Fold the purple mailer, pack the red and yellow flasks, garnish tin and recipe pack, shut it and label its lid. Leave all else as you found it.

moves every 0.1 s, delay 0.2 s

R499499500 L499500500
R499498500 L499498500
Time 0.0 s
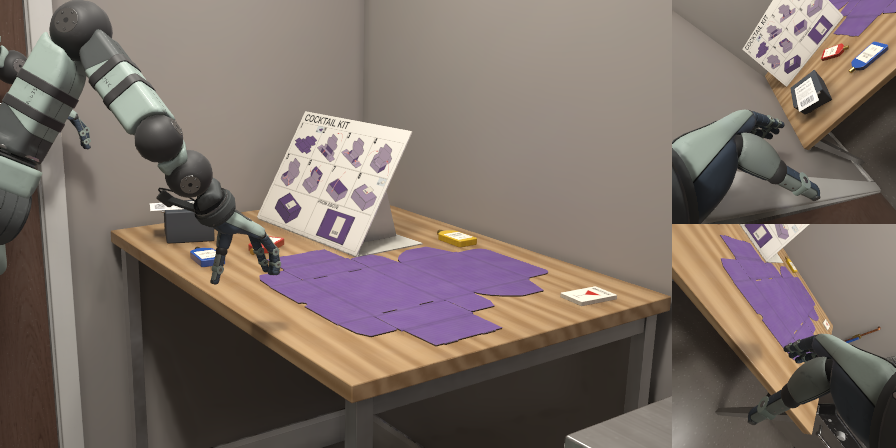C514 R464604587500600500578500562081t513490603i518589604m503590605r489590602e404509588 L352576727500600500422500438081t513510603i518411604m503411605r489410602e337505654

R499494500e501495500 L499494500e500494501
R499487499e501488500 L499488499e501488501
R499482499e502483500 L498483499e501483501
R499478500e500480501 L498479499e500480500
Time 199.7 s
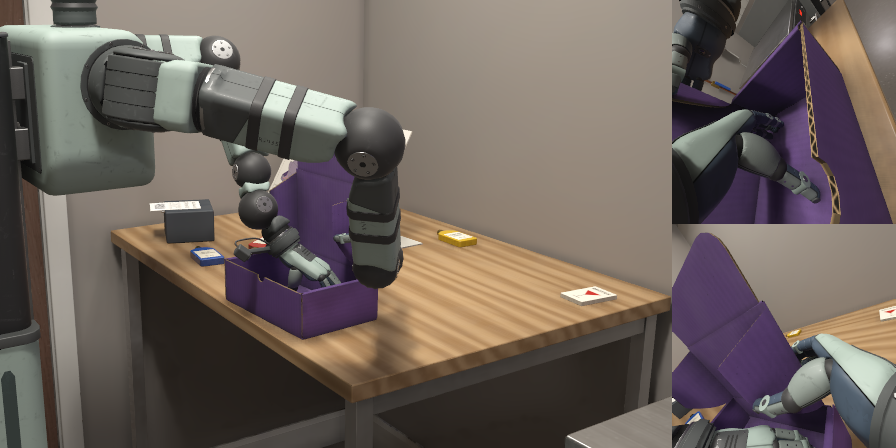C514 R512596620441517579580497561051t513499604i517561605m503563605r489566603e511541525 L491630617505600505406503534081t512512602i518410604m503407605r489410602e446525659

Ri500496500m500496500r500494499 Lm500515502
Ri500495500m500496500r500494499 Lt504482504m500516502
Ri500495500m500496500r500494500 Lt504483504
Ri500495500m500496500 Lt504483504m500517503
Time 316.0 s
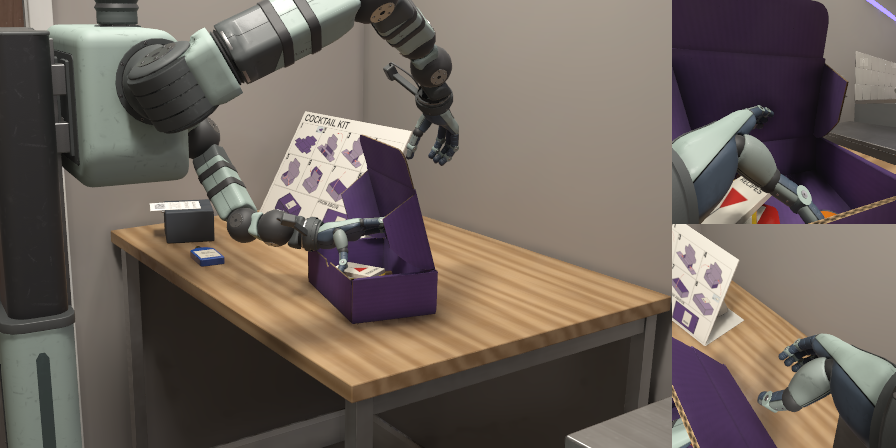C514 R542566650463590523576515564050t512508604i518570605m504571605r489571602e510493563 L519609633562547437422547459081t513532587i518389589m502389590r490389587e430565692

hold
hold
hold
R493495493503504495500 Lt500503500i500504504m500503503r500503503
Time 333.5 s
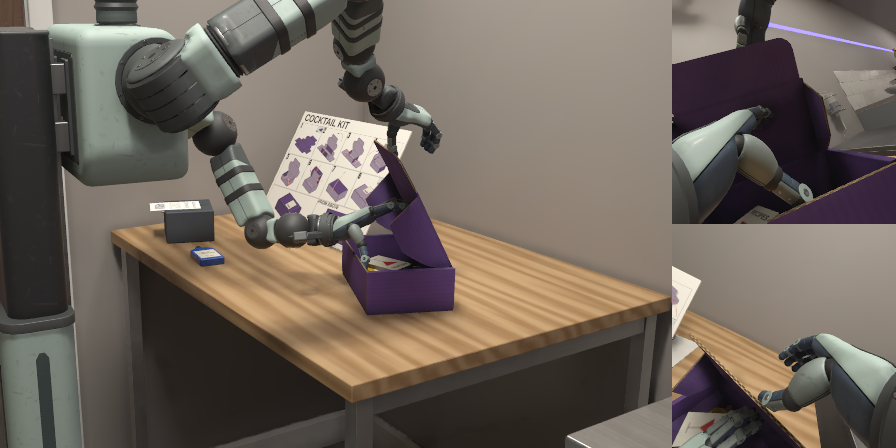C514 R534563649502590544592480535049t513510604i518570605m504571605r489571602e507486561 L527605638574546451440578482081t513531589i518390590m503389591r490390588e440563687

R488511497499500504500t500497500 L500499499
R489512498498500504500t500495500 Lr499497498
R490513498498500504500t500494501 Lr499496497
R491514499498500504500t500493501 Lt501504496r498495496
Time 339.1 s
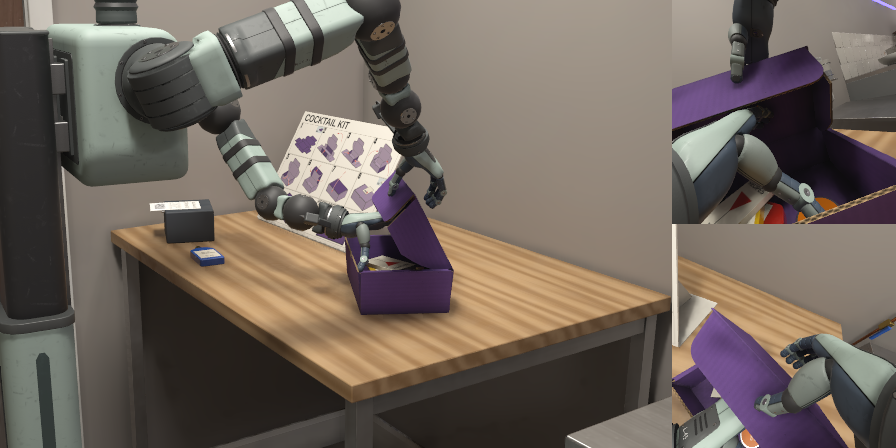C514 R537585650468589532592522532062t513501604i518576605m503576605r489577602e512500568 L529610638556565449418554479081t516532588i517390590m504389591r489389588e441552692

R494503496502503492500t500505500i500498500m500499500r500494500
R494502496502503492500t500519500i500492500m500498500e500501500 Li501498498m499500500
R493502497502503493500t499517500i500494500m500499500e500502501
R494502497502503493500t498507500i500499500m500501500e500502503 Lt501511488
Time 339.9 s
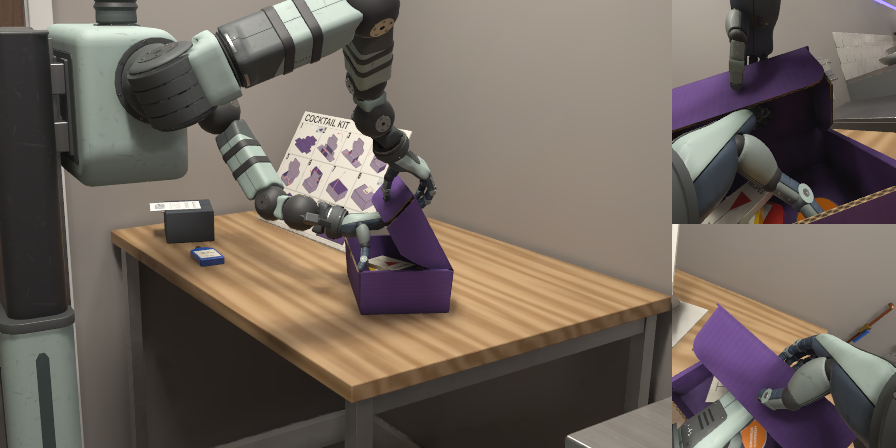C514 R533586648483591538596507526050t514508604i518570605m503571605r489571602e511499568 L529610638556565449418554479081t515532588i518390589m503390591r489389588e441552692

Rt497500500
Rt497501500
Rt497502500 Lt500511489
Lt498503499i500503502m501503502r500504503
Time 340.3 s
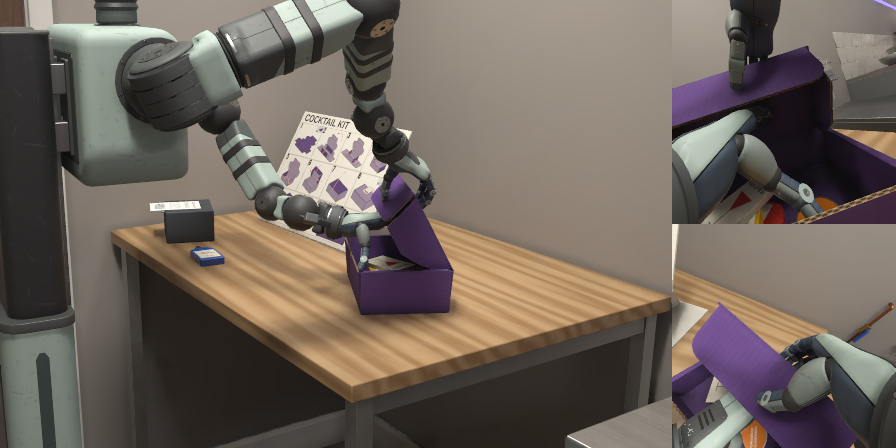C514 R533586648483591538596507526052t514506604i518570605m503571605r489571602e511499568 L529610638556565449418554479081t515532588i518390590m503389591r489389588e441552692

Rt497503500 Lt497496505i500507505m501506505r500507505
Lt497491508i500510508m500509507r500510507
Rt496504500 Lt499489508i500512508m500510508r500511507
Rt497505500 Lt500491506i500512507m500511507r500511507
Lt500494504i500511507m500511507r500511507
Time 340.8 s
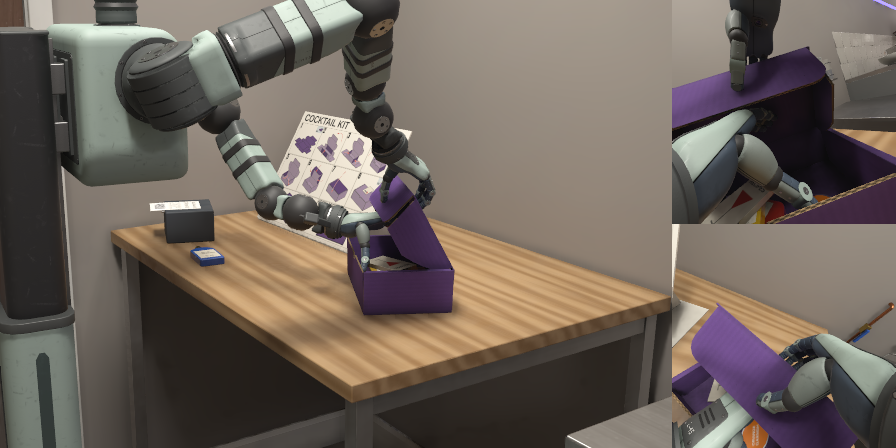C514 R533586648483591538596507526053t512505604i518570605m503571605r489571602e511499568 L529610638556565449418553479081t513524596i518400598m503398598r489399595e441552692

Rt500504500i500498500r500498500 Lt500495503m500507504r500509505
Rt501508500i500495500m500498500r500495500 Lt500495502m500505502r500504502
Rr500494500 Lt500494503i500503501m500505501r500503501
Rr500499500 Lt500494502i500501500m500501500r500502500
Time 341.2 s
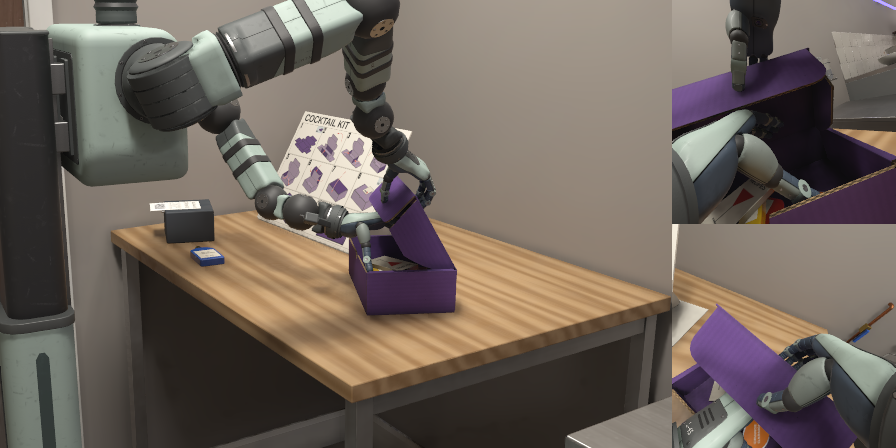C514 R533586648483591538596507526052t512506604i518569605m503571605r489570602e511499568 L529610638556566449418553479081t513516601i518411604m503409605r490410602e441552692

Ri500498500r500499500 Lt500484503i499512503m500508501
Lt500500501i500499500m500501500
Rt500505500i499500500 L500499499498500501500t500501501i500498500
Rt499504500 L500500500492500502500t500502501i500498500m500500499r500502500
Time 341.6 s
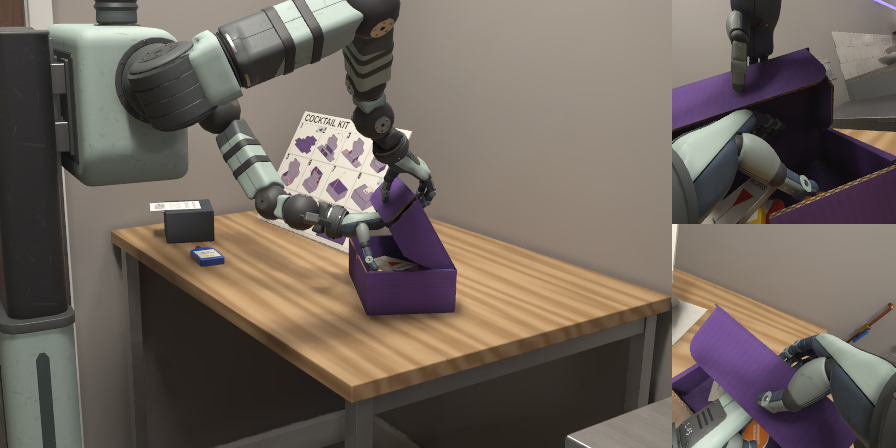C514 R533586648484591538596506526050t513506605i518567605m503570605r489569602e511499568 L529610638556566449418553479077t513505604i517417606m504415605r490412602e441552692

Rt499503500m500501500r501500500 L500500501487499503500t500500501i500499500m500499500r500499500
Ri500501500 L500500501485498504500r500499500
Rt499502500 L501500501484498504500
Rt499504500i501500500r499500500 L501499501484499503500
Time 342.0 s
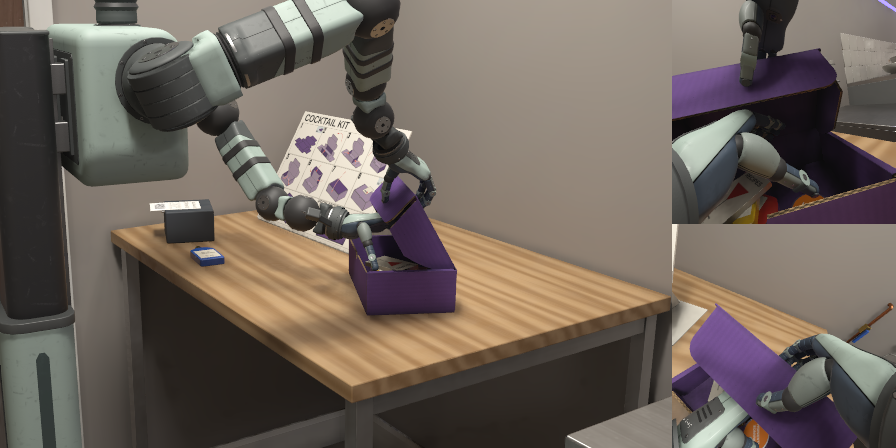C514 R533586648484591538596506526052t513505604i517568605m503570605r490569602e511499568 L529610638553559439416545469081t513508604i518413605m504413605r490412602e440554692

Rt500506500i500498500m500499500 L500500500484499503500
Rt500509500i500497500m500498500r500499500 L500500501484498504500
Rt500508500r500499500 L500501501485498504500
Rt500506500 L501500501485498503500
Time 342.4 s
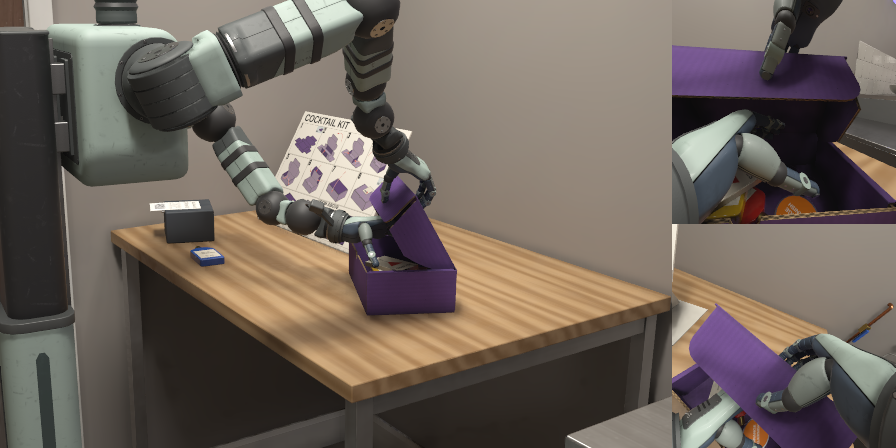C514 R533586648484591538596507526051t513506604i518568605m503570605r489569602e511499568 L530609638552545427415531458081t513508604i518413605m503412605r490412602e438557692

Rt500504500i500499500 L500500500486499503500
Rt500503500i501500500m500500499 L500500499492500502500
Ri500501500 L497499499
Rt499503500m500501500 L488497498499499501500
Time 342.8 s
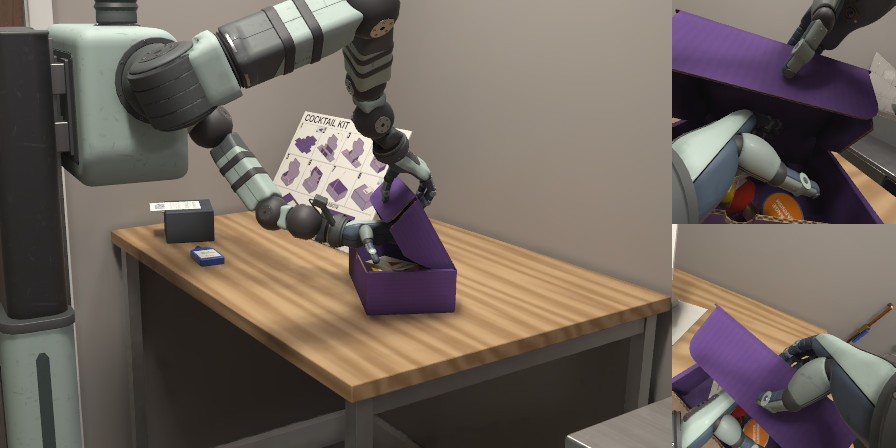C514 R533586648484591538596506526051t513505604i518568605m503570605r489569602e511499568 L530609639551533421414518452081t513508604i518413605m503412605r490412602e437560691

L480495498499499501500
Rt500504500i500499500m500500501 L477493498499500499500
Rt500506500i500498500m500499500 L474492498501500497500e484501510
Rt500507500 L470494497503500496500
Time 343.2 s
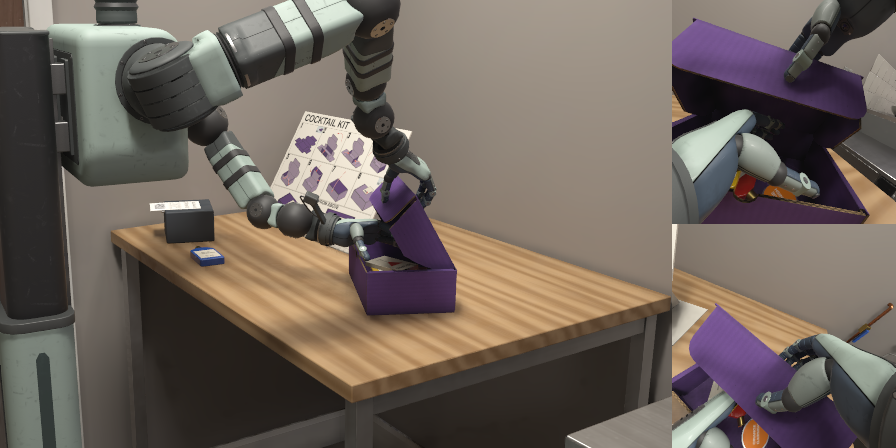C514 R533586648484591538596506526052t513505604i518569605m503571605r489569602e511499568 L523607638552532421414517451081t513508604i518413605m503412605r490412602e433558695

Rt500506500 L467495499504502494500
Rt500505500 L470494503506505494500
Rt499503500i499500500 L477493509509507494500
Ri500501500 L484493515511510495500
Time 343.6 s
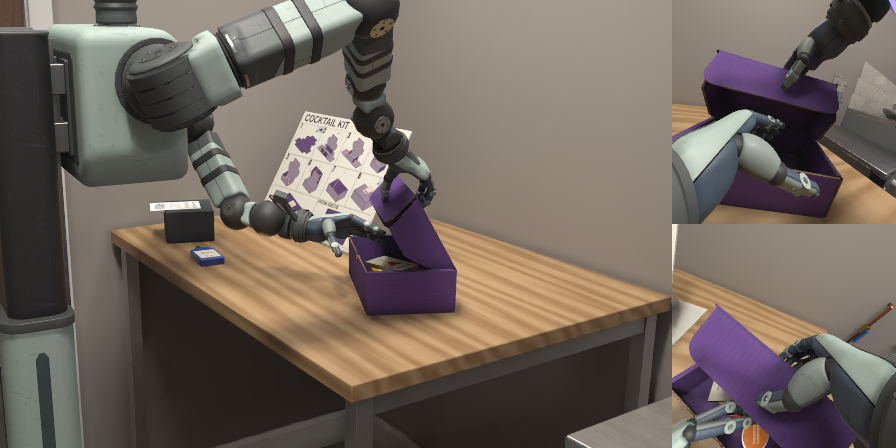C514 R533586648484591538596506526051t513505604i518568605m503570605r489569602e511499568 L509605638552533421415527455081t513508604i518413605m503412605r490412602e425558700

L489493519511512496500
L491492520512513496500
Rt500504500i500499500 L491491520512513496500
Rt500505500 L491491520512513496500
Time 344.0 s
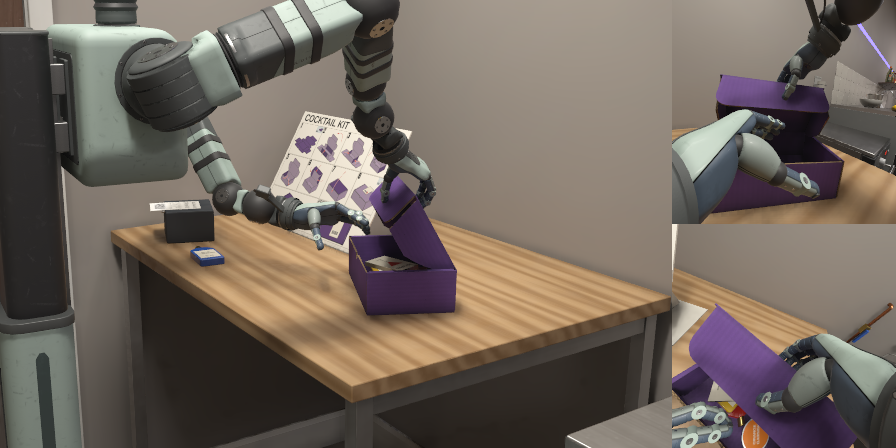C514 R533586648484591538596507526052t513505604i518569605m503570605r489569602e511499568 L503602646541544420411539475081t513508604i518413605m503412605r490412602e421548705

L491492520512513496500
Rt500504500 L491492519512513497500
L492492519511512497500
Rt500503500 L492492519511512496500
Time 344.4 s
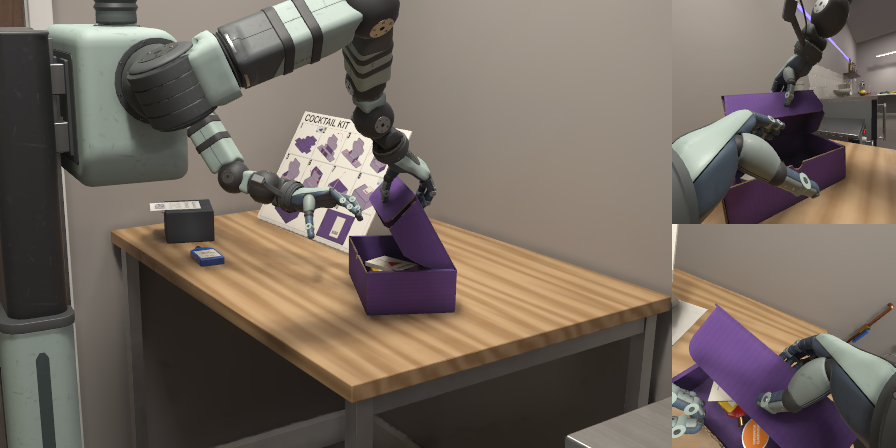C514 R533586648484591538596507526052t513505604i518568605m503570605r489569602e511499568 L499599656529556422412547501081t513508604i518413605m503412605r490412602e418539709

L491492519512513496500e497484503
L491492518512513496500e497485503
L492493516510511497500
L495495509506506499500
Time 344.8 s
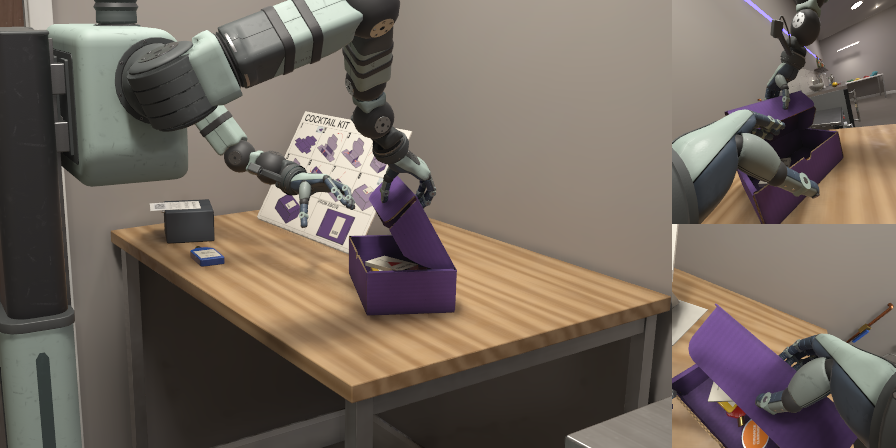C514 R533586648484591538596506526052t513504604i518568605m503570605r489569602e511499568 L495596665519568429417550526081t513508604i518413605m503412605r490412602e417531710

hold
hold
hold
hold
L500500498
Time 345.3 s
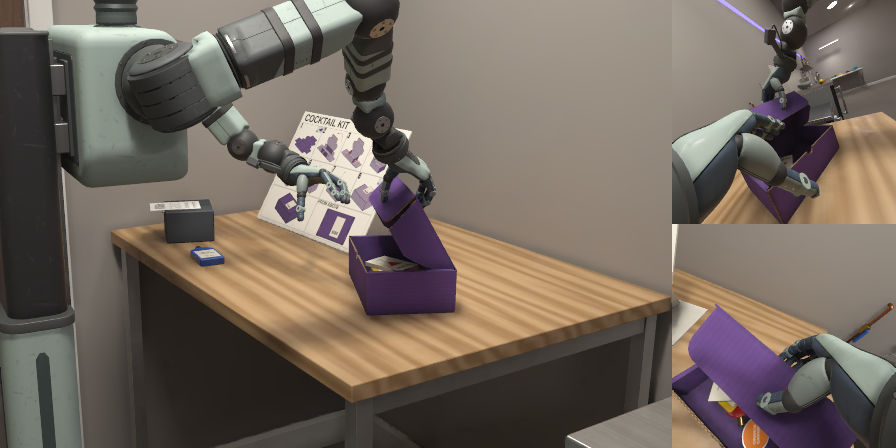C514 R533586648484591538596507526052t513504604i518568605m503570605r489569602e511499568 L494595668515571431419549533081t513508604i518413605m503412605r490412602e416529710

L501500497
hold
hold
R496501498502499493500
R493501497504498486500t500509500i500497500m500499500r500499500
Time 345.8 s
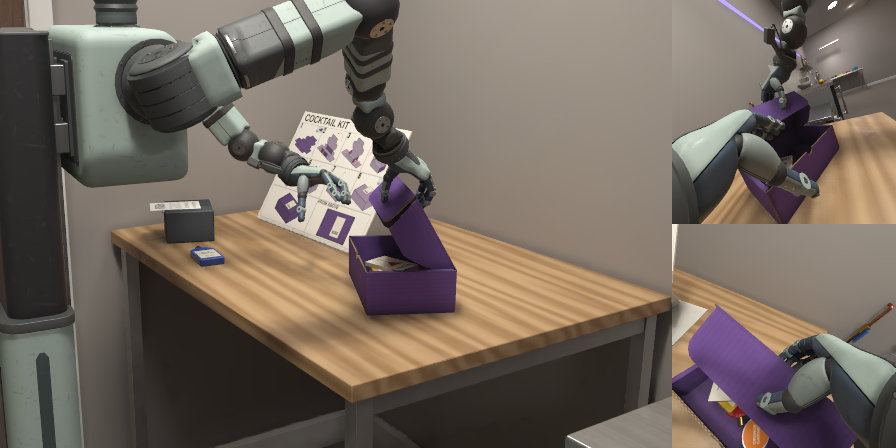C514 R533586648484591538596507526052t513504604i518568605m503570605r489569602e511499568 L494596667515571431419549533081t513508604i518413605m503412605r490412602e417529710

R492502497505498484500
R492502497505498484500t499510500i500496500m500497500r500499500
R492503497505498484500m500498500
R492504497506498484500t499506500r500499500
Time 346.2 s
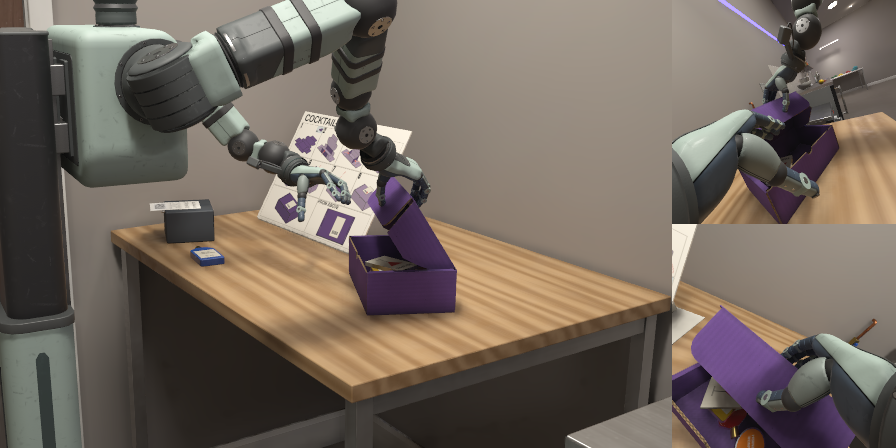C514 R530587648502590543595484528047t514508604i518567605m503569605r489568602e510499571 L494596667516571431419549533081t513508604i518413605m503412605r490412602e417529710

R491506497506498484500
R491507497505499484500t498504500r500499500 L500499498
R490509497505500484500t498506500i500495500m500497500
R490510497505500485500r500499500
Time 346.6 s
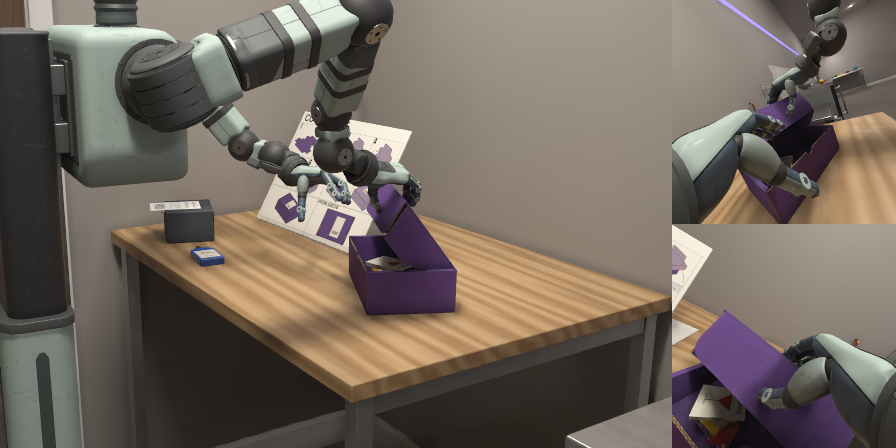C514 R527589647522584550587460528044t515511605i518566606m504567605r489567602e509504577 L494596667516571431419549533081t513508604i518413605m503412605r490412602e417529710

R489512498505499486500t498504500i500497500m500498500
R489513498505499487500t498502500i500498499
R492508498503500492500m500501500
Rt498501500i500499500
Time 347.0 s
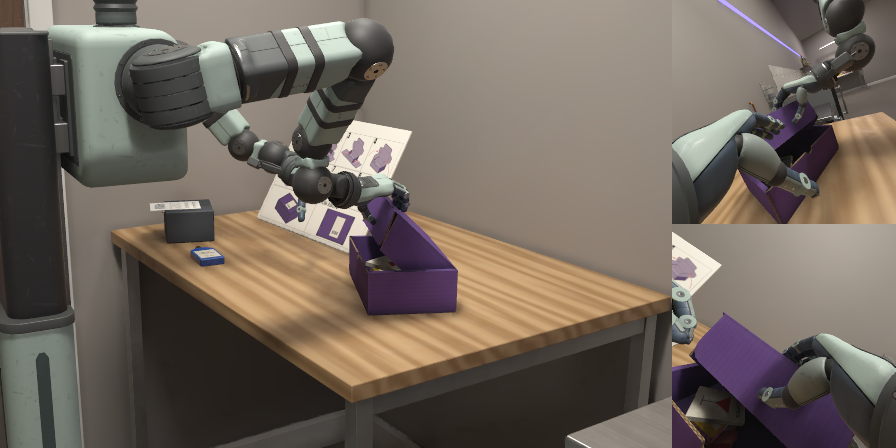C514 R524593646538574555577442525042t514511605i517565606m504565605r489566602e511519580 L494596667516571431419549533081t513508604i518413605m503412605r490412602e417529710

Ri500499500
hold
Rt498500500i500499500
R499501499500500499500
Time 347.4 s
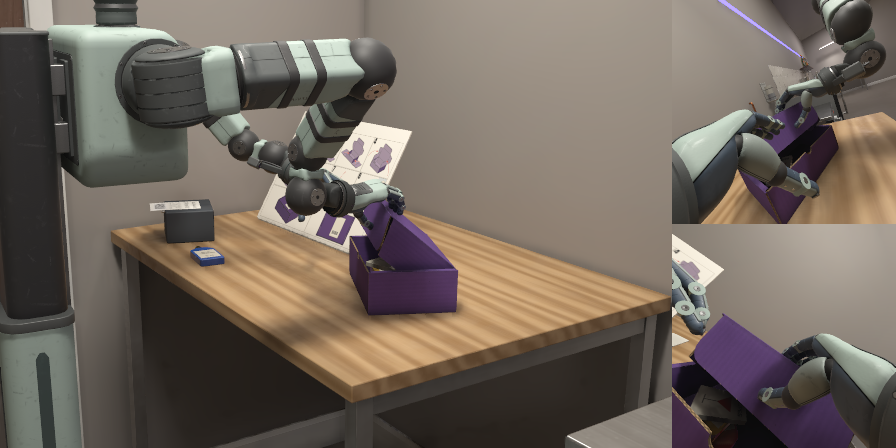C514 R523594646540573556576440524043t514511605i518565605m503566605r489566602e512522580 L494595667516571431419549533081t513508604i518413605m503412605r490412602e417529710

R496506499501500494500
R493512499502500489500
R491515498502500487500
R491515498502499487500t499501500
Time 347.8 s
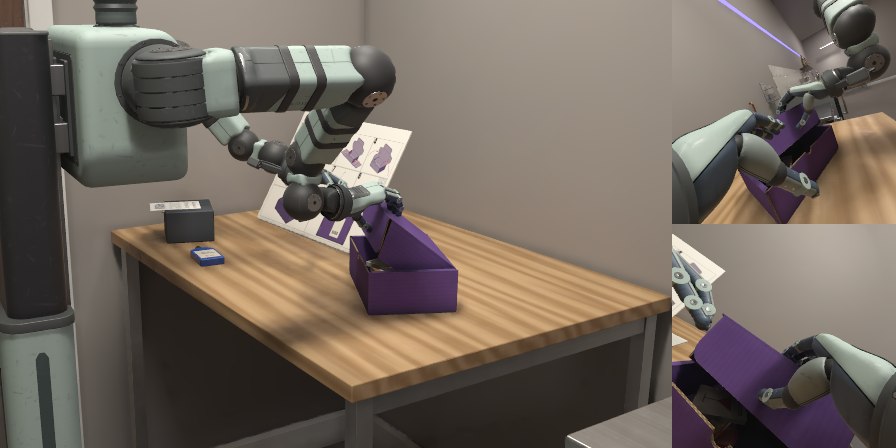C514 R522597646546569556571434524044t513510605i518566606m503566605r489566602e511528580 L494595667516571431419549533081t513508604i518413605m503412605r490412602e417529710

R492516498502499487500
R494515499501500487500
R496509499501500492500
hold
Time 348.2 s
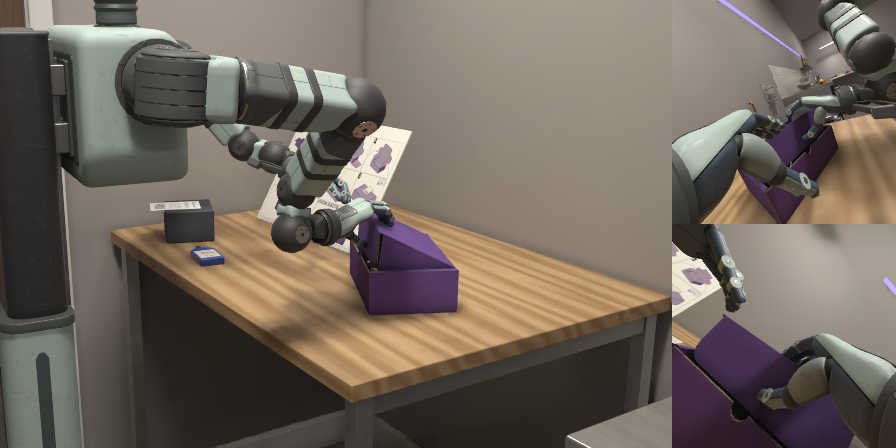C514 R519603646558558558557421523044t514510605i517566606m503566605r489566602e507540585 L494596667516571431419549533081t513508604i518413605m503412605r490412602e417529710

hold
hold
R500500501498500507500
R499501503495501514500
R499501503494501517500
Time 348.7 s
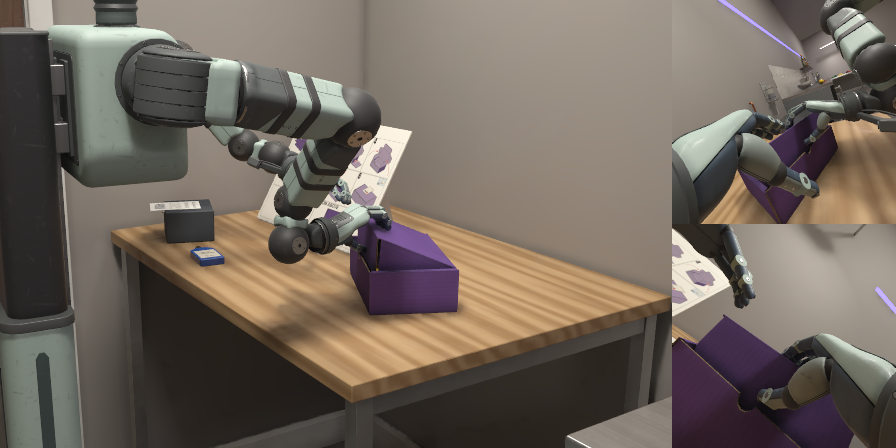C514 R518604646558558558557421523044t513509605i517566606m503566605r489566602e507539585 L494596667516571431419549533081t513508604i518413605m503412605r490412602e417529710

R499500503494500517500t500504500i500497500
R498501503493500517500i500498500
R498502502493501516500t500500499i500503500m500502500r500502500
R498503500491501515500i500504499r500503500e500478503
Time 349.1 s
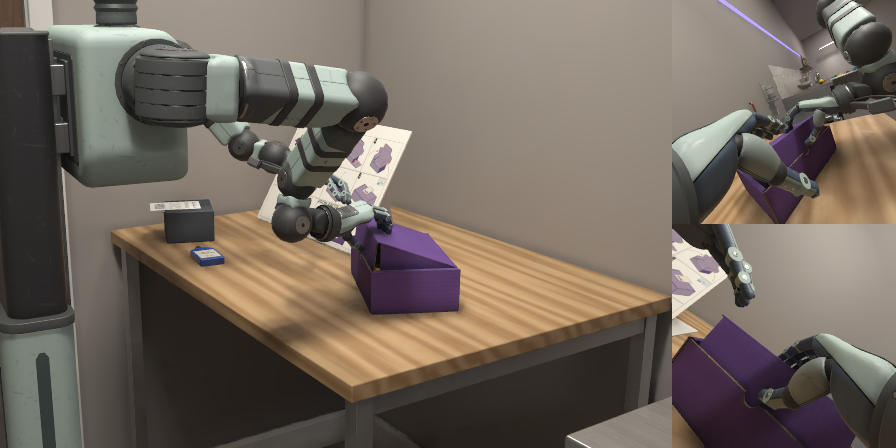C514 R518605648541575552575440528042t513511605i517565606m503567605r489566602e509531583 L494596667515571431419549533081t513508604i518413605m503412605r490412602e417529710

R498505499490500515500t500499500i500504500
R498506499489499515500i500501500
R498506499489499515500
R498507498489499515500r500499500
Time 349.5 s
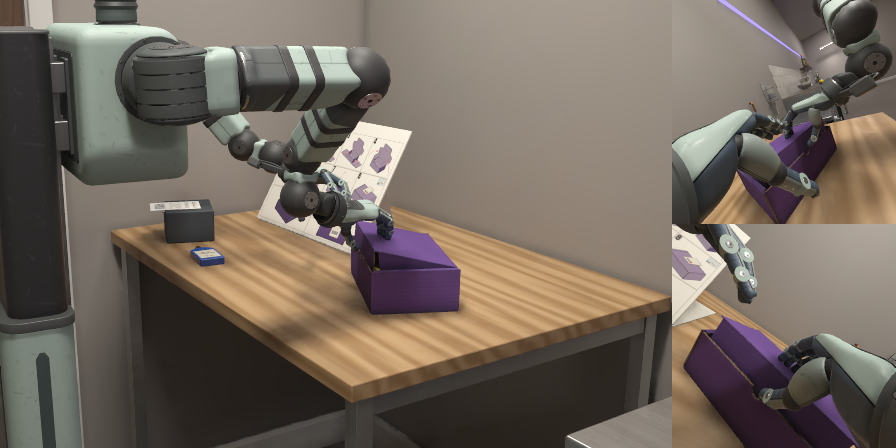C514 R516607648522589540586463534046t513511604i517569605m504570605r489569602e509522583 L494595667516571431419549533081t513508604i518413605m503412605r490412602e417529710

R497509498489498514500m500498500
R498508499493498508500m500497500
R499507499
hold
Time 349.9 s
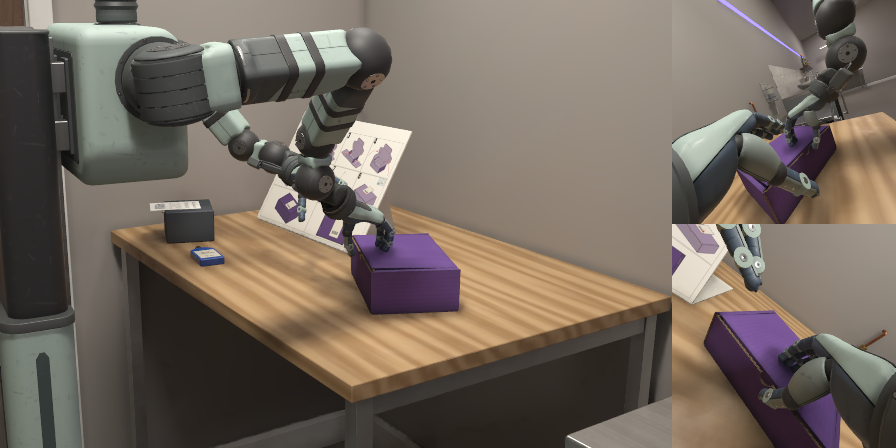C514 R515611648502597526590487541046t513511605i517568605m504569605r489569602e510518582 L494596667515571431419549533081t513508604i518413605m503412605r490412602e417529710

R498503498500500501500
R498498498m499498501
R498491498e502497496
R498481499e502492495
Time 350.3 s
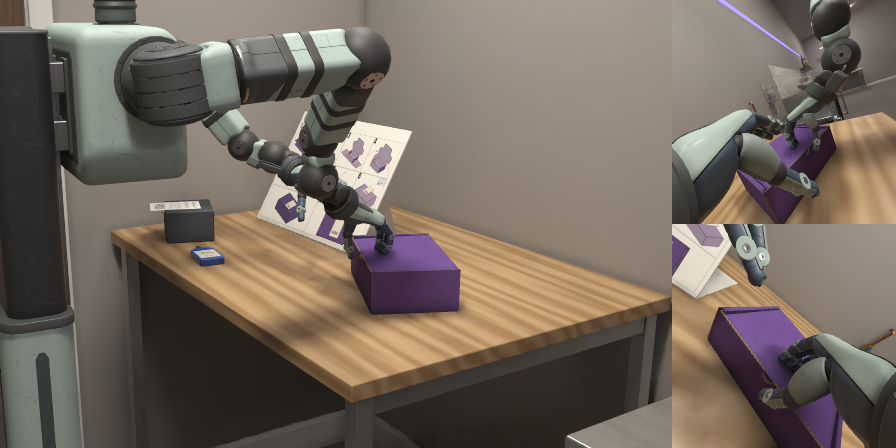C514 R515611648502597525590487541045t513511605i517568605m504569605r490569602e510518582 L494596667516571431419549533081t513508604i518413605m503412605r490412602e417529710

R496472498m500500499
R494466498
R493465498m501501500
R496477499
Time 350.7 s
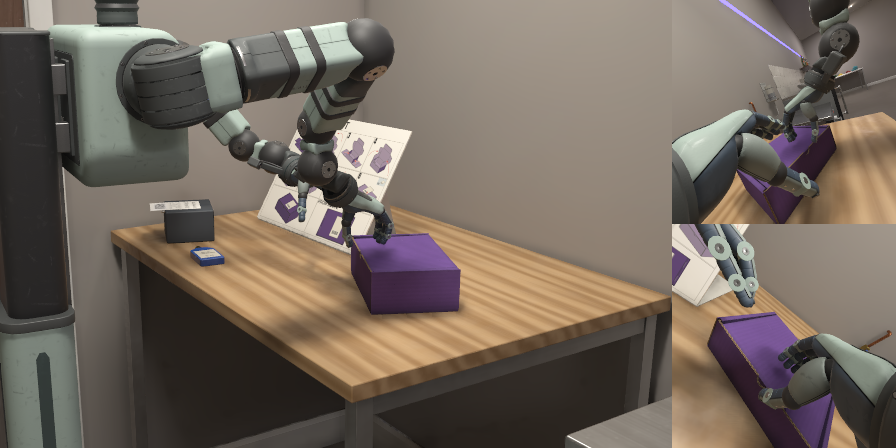C514 R514602647501597526590488541044t513511605i517568605m503567605r489568602e510511580 L494596667515571431419549533081t513508604i518413605m503412605r490412602e417529710

R498492499
hold
hold
hold
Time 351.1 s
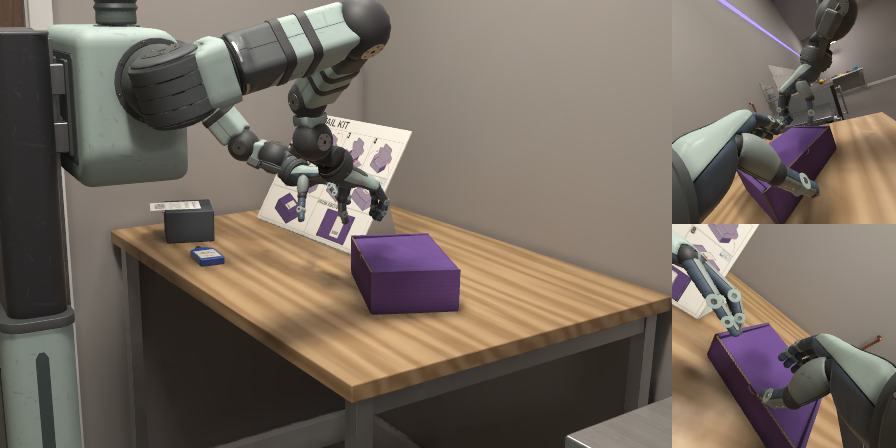C514 R512594647501597525590488541045t513511605i517568605m504568606r489568602e509507579 L494596667516571431419549533081t513508604i518413605m503412605r490412602e417529710

Rt500497500i500503500m500496498r500499500
Rt499491501i498510501m500482490r500487495
Rt500484500i497516500m501472474r501471481
Rt500483498i496516498m501475467r502470465
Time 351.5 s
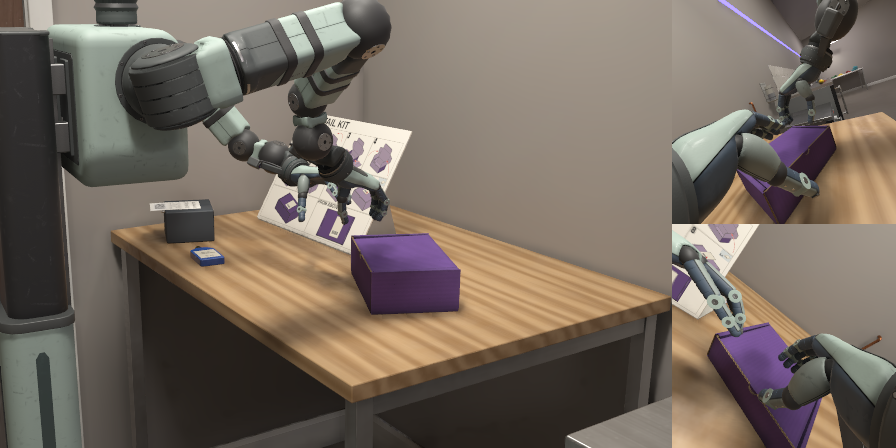C514 R512595647501597525590488541047t513507605i517573606m504561602r489564601e509507579 L494596667515571431419549533081t513508604i518413605m503412605r490412602e417529710

Rt500488498m501489472r502481461
Rm501497483r501494474
hold
Rm500499496r500500496
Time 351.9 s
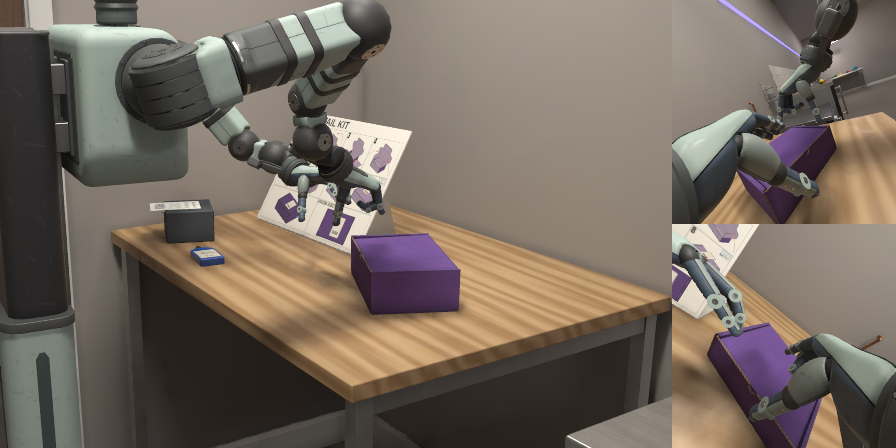C514 R512595647501597525590488541060t512490603i513588604m505537566r491534559e509507579 L494596667516571431419549533081t513508604i518413605m503412605r490412602e417529710

hold
hold
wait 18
L504480497507500504500
L509460495513499508500
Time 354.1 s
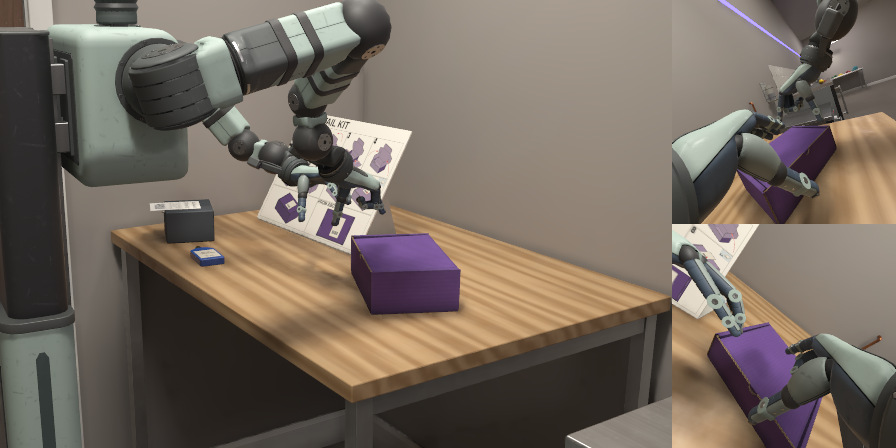C514 R512595647501597525590488541060t512490603i513588604m505536562r491534555e509507579 L494596667516571431419549533081t513508604i518413605m503412605r490412602e417529710

L510453494516499509500
L509455494516499510500
L509454495516498510500
L509454495516498510500
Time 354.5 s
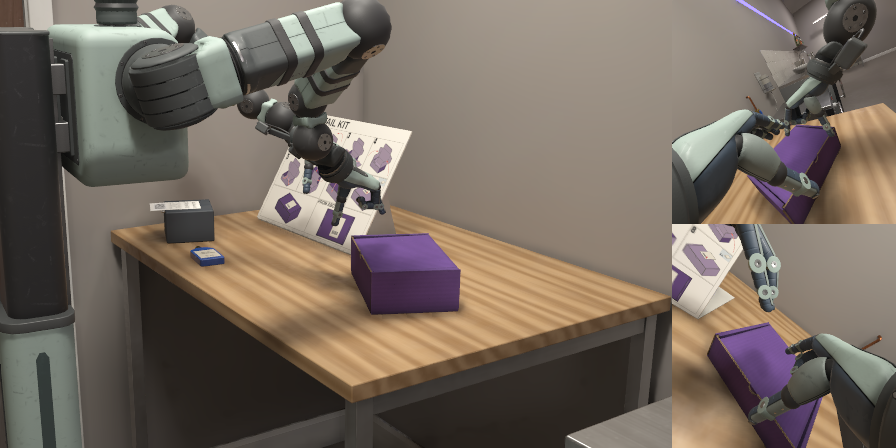C514 R512595647501597525590488541060t512490603i513588604m505536562r491534555e509507579 L498578666506586449414530540081t513508604i518413605m503412605r490412602e417505707

L510455494515499510500
L510455493515499510500e510459471
L510455493516499510500e511462468
L510455493516499510500
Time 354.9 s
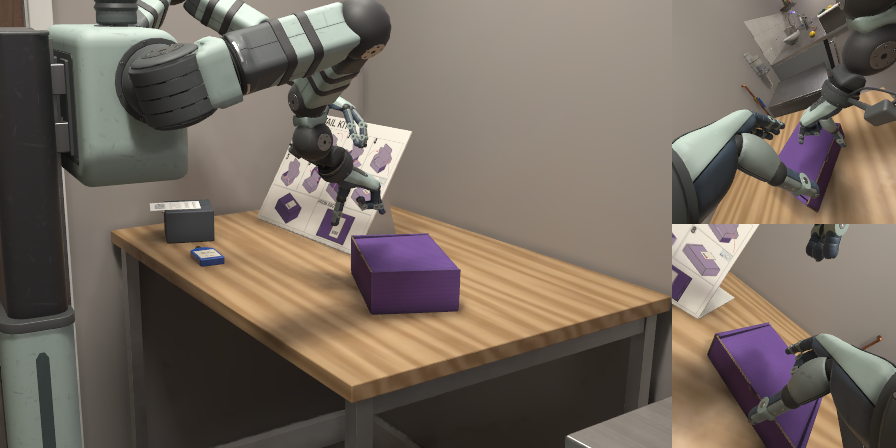C514 R512595647501597525590488541060t512490603i513588604m505536562r491534555e509507579 L502559665494595470409507542081t513508604i518413605m503412605r490412602e419484696

L510455494516499510500
L510456494516499510500
L510457494515499510500
L509459494515499509500
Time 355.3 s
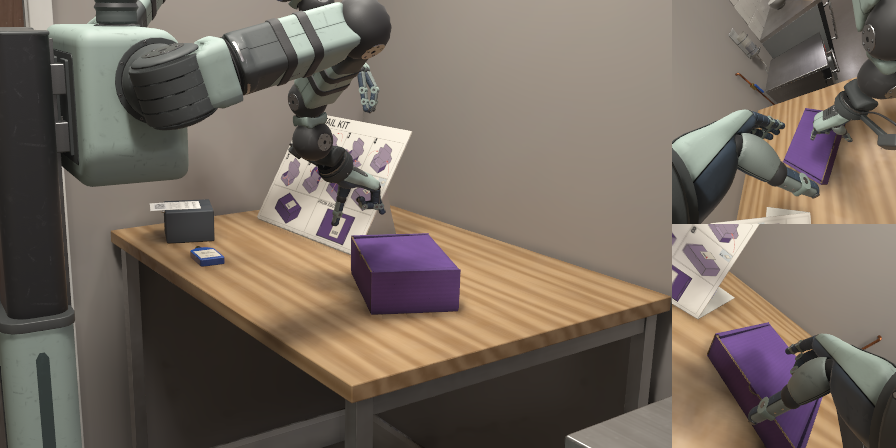C514 R512595647501597525590488541060t512490603i513588604m505536562r491534555e509507579 L506540664479598494409483539081t513508604i518413605m503412605r490412602e424469679

L505475496509499506500
L501492498503500502500
hold
hold
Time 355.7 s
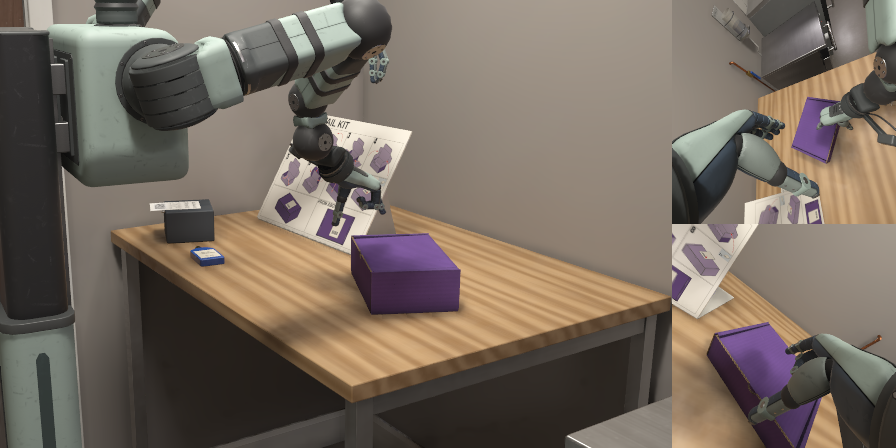C514 R513595647501597526590488541060t512490603i513588604m505536562r491534555e509507579 L508528663470595507411470534081t513508604i518413605m503412605r490412602e429465666

hold
L499499498
hold
L498499498
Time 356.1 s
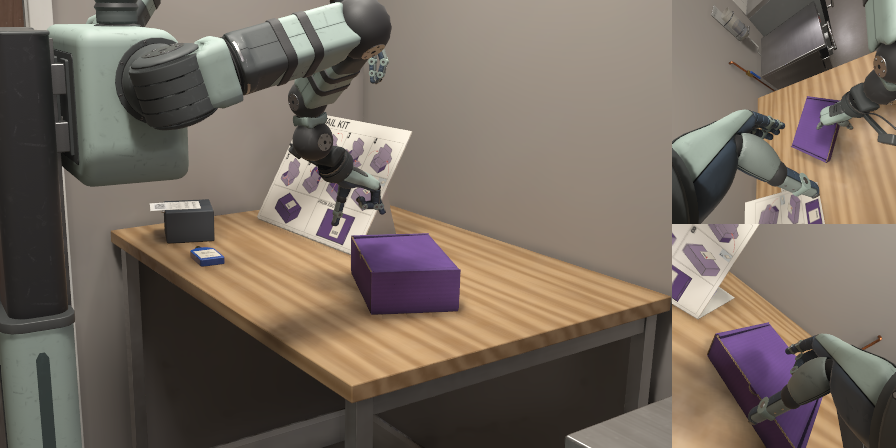C514 R512595647501597525590488541060t512490603i513588604m505536562r491534555e509507579 L508528663471595507411470534081t513508604i518413605m503412605r490412602e429465666

L498499499
hold
hold
hold
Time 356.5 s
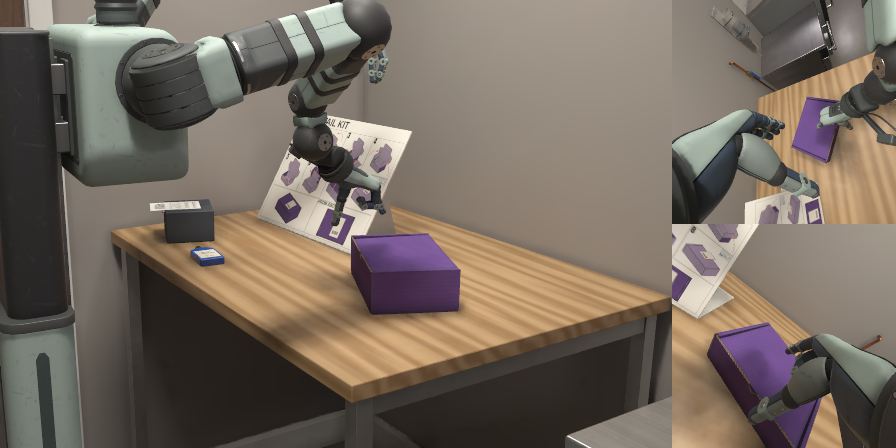C514 R512595647501597525590488541060t512490603i513588604m505536562r491534555e509507579 L508528663471595507411470534081t513508604i518413605m503412605r490412602e428464666

hold
B499505504
B496514513
R498499501 B492524523
B488533532
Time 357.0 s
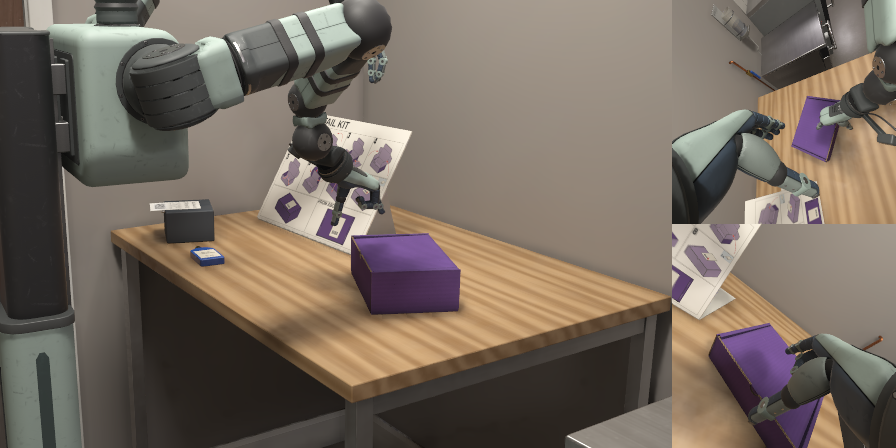C514 R510595650500597526590488543060t512490603i513588604m505536562r491534555e507507583 L506528665470595507411470533081t513508604i518413605m503412605r490412602e425464669

B485542540
B482549547
B480554551
B479557554
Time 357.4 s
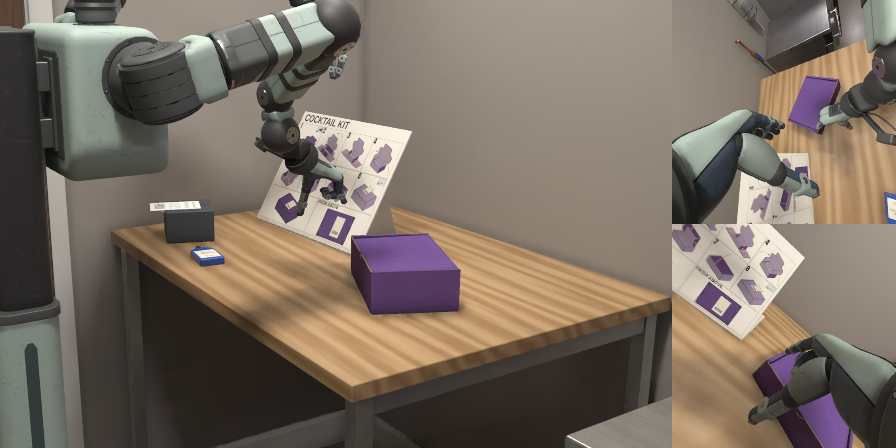C514 R487595675497597525584488553060t512490603i513588604m505536562r491534555e492507608 L480528690470595503407470522081t513508604i518413605m503412605r490412602e400464683

B477559557
B477559558
B479557555
B480554553
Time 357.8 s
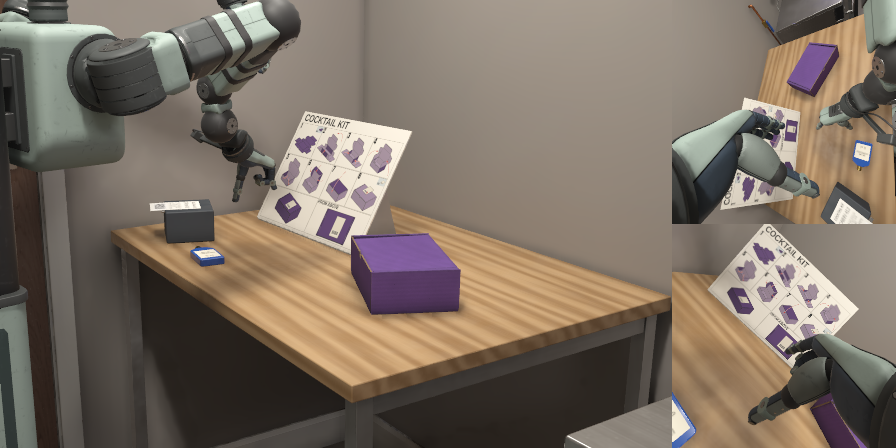C514 R449595705493597524574488566060t512490603i513588604m505536562r491534555e466507639 L440528719470595498405470506081t513508604i518413605m503412605r490412602e363464698

B482548547
R502500497 B484542540
B488533532
B492524524
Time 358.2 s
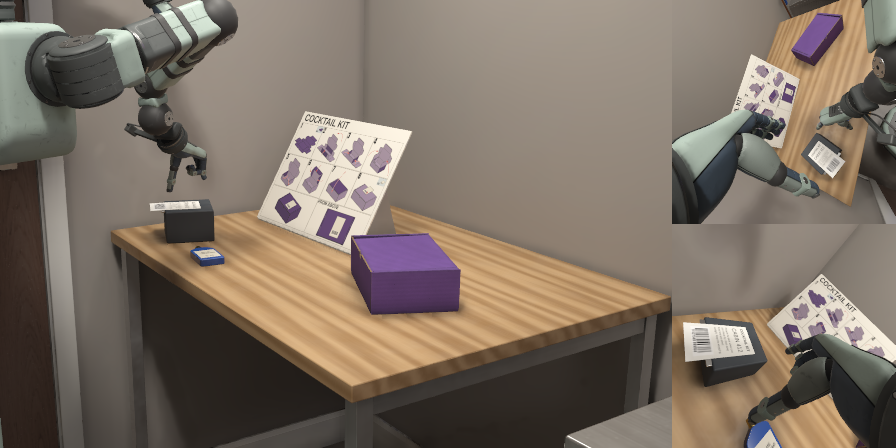C514 R412595725490597523563488577060t512490603i513588604m505536562r491534555e440507662 L401528738471595493405471492081t513508604i518413605m503412605r490412602e329464705

B495515514
hold
hold
hold
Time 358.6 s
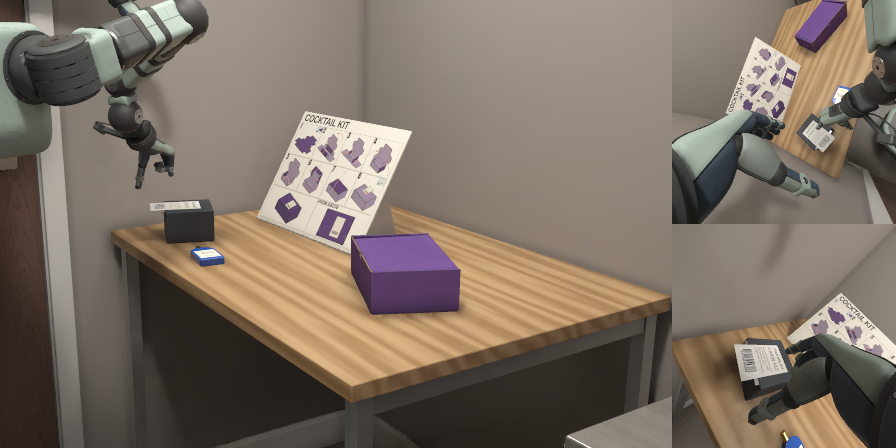C514 R400595731489597523559488580060t512490603i513588604m505536562r491534555e431507669 L388528742471595492405470487081t513508604i518413605m503412605r490412602e318465707

hold
hold
hold
R499499499
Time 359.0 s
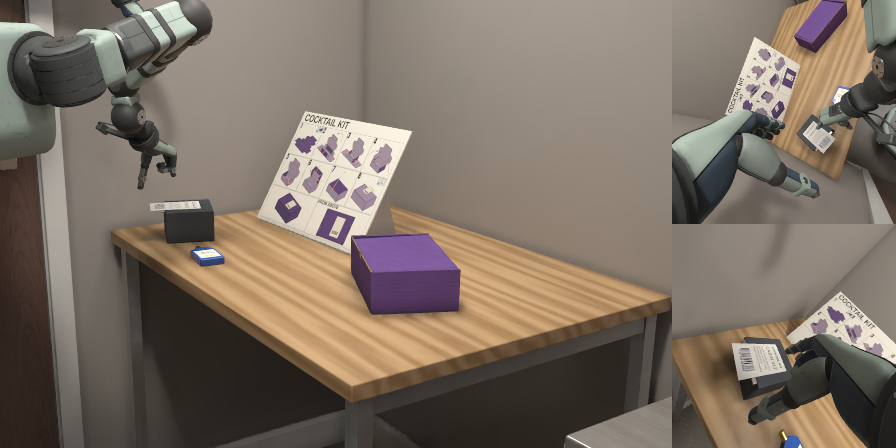C514 R401595730489597523560488579060t512490603i513588604m505536562r491534555e431507669 L389528742471595492405470487081t513508604i518413605m503412605r490412602e318464707

hold
hold
hold
hold
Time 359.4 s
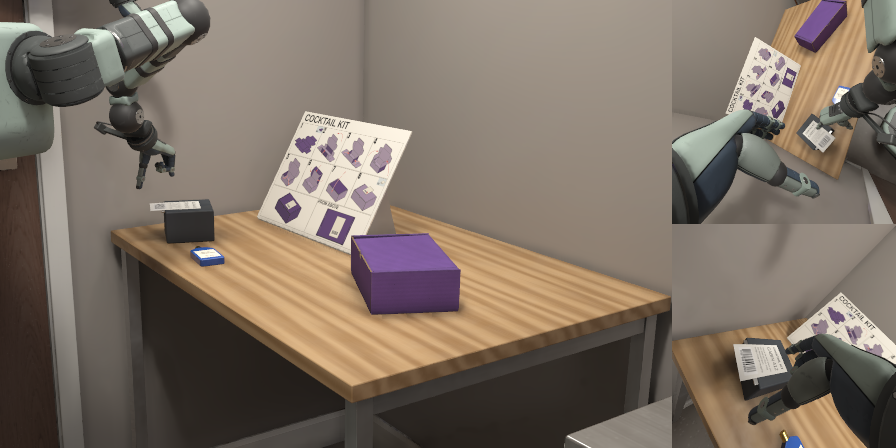C514 R401595730489597523560488579060t512490603i513588604m505536562r491534555e431507669 L389528742471595492405470487081t513508604i518413605m503412605r490412602e318464707

hold
hold
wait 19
R498501499503505505500t500504501i499496501
R495503500506510511500t500508501i499492501
